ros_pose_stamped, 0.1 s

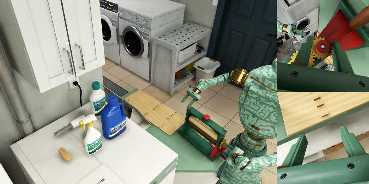R 240 -531 875, 74 -16 -65, -21 -98 1, 62. L 467 -54 916, -53 -71 -47, 71 -8 -70, 36. Base. Camera 1530 198 2098, -56 -56 -61, -71 70 1
right_pose: {position: {x: 0.2398, y: -0.5309, z: 0.8750}, orientation: {x: 0.903, y: -0.094, z: 0.415, w: 0.047}}
right_gripper: {position: 0.0619}
left_pose: {position: {x: 0.4675, y: -0.0539, z: 0.9157}, orientation: {x: 0.520, y: 0.680, z: -0.516, w: 0.003}}
left_gripper: {position: 0.0358}
base: {forward: 0.0000, left: 0.0000, turn_left: 0.000}

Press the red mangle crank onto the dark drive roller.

right_pose: {position: {x: 0.2397, y: -0.5309, z: 0.8751}, orientation: {x: 0.903, y: -0.094, z: 0.416, w: 0.047}}
left_pose: {position: {x: 0.4720, y: -0.0416, z: 0.9203}, orientation: {x: 0.520, y: 0.680, z: -0.516, w: 0.003}}
base: {forward: 0.0001, left: 0.0001, turn_left: 0.000}
